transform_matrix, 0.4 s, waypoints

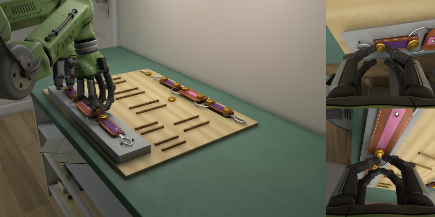R 323 -59 71, 9 -19 -98, 92 38 1, 7, tips 14 -12 145, 18 11 145, -18 5 145, -18 -4 145. L 298 160 70, -12 3 -99, -15 -99 -1, 19, tips 18 17 147, 18 -17 146, -18 -17 147, -18 17 147. Base. Camera -7 -791 442, 54 72 -43, 81 -59 2
right matrix: -0.370 0.925 0.091 0.323 0.904 0.380 -0.194 -0.059 -0.214 0.010 -0.977 0.071; gripper: 0.007; thumb: 0.014 -0.012 0.145; index: 0.018 0.011 0.145; middle: -0.018 0.005 0.145; ring: -0.018 -0.004 0.145
left matrix: 0.980 -0.154 -0.124 0.298 -0.152 -0.988 0.027 0.160 -0.126 -0.007 -0.992 0.070; gripper: 0.019; thumb: 0.018 0.017 0.147; index: 0.018 -0.017 0.146; middle: -0.018 -0.017 0.147; ring: -0.018 0.017 0.147
base: 0.000 0.000 0.000

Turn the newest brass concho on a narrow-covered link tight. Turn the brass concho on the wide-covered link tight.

right matrix: -0.371 0.925 0.076 0.322 0.906 0.379 -0.188 -0.058 -0.202 -0.001 -0.979 0.072; gripper: 0.000; thumb: 0.019 0.019 0.125; index: 0.018 -0.032 0.113; middle: -0.018 -0.037 0.110; ring: -0.018 0.038 0.110
left matrix: 0.978 -0.168 -0.120 0.297 -0.167 -0.986 0.023 0.162 -0.122 -0.003 -0.992 0.070; index: 0.018 -0.017 0.147; middle: -0.018 -0.018 0.147; ring: -0.018 0.018 0.147
